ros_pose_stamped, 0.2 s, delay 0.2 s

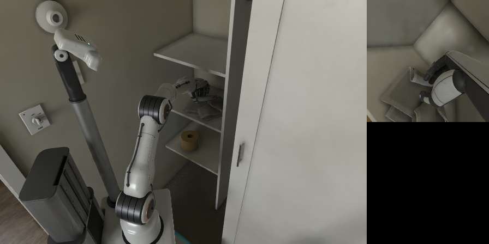R 423 767 938, 23 21 -95, 39 87 29, 34, tips 21 39 177, 30 94 178, 6 94 178, -18 95 173, -40 98 155. Camera 206 -502 1798, 7 77 -64, 99 -13 -4
pose: {position: {x: 0.4233, y: 0.7673, z: 0.9378}, orientation: {x: 0.215, y: 0.964, z: 0.131, w: 0.090}}
gripper: {position: 0.0337}
thumb: {thumb_x: 0.0212, thumb_y: 0.0390, thumb_z: 0.1768}
index: {index_x: 0.0297, index_y: 0.0938, index_z: 0.1779}
middle: {middle_x: 0.0057, middle_y: 0.0941, middle_z: 0.1780}
ring: {ring_x: -0.0178, ring_y: 0.0947, ring_z: 0.1729}
little: {little_x: -0.0395, little_y: 0.0975, little_z: 0.1548}

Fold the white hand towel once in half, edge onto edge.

pose: {position: {x: 0.4291, y: 0.8017, z: 0.9252}, orientation: {x: 0.115, y: 0.978, z: 0.136, w: 0.105}}
thumb: {thumb_x: 0.0214, thumb_y: 0.0389, thumb_z: 0.1768}
index: {index_x: 0.0297, index_y: 0.0939, index_z: 0.1779}
middle: {middle_x: 0.0057, middle_y: 0.0942, middle_z: 0.1780}
ring: {ring_x: -0.0178, ring_y: 0.0948, ring_z: 0.1729}
little: {little_x: -0.0395, little_y: 0.0977, little_z: 0.1548}
